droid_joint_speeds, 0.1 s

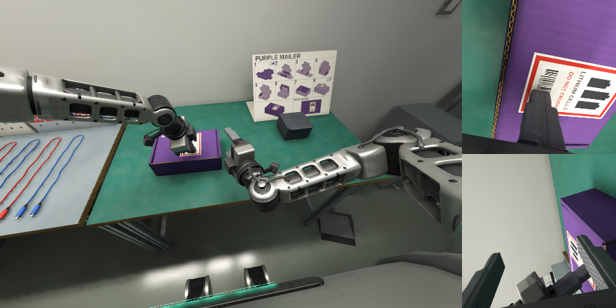R joints 62 37 -108 124 -31 -80 15, 454 -59 163, 96 23 -17, -18 1 -98, 80. L joints 99 22 -124 89 92 -44 -24, 512 68 92, 22 -20 -96, 97 1 22, 0. Torso joints 428. Base. Head -9 50. Camera 115 -12 517, 64 -10 -76, -15 -99 0

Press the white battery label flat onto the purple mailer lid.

[0.01, 0.01, 0.01, 0.00, 0.01, 0.01, 0.00, 0.27, 0.00, 0.00, 0.00, 0.00, 0.01, 0.00, 0.00, 1.00, -0.002, 0.000, 0.000, 0.00, 0.00, 0.00]
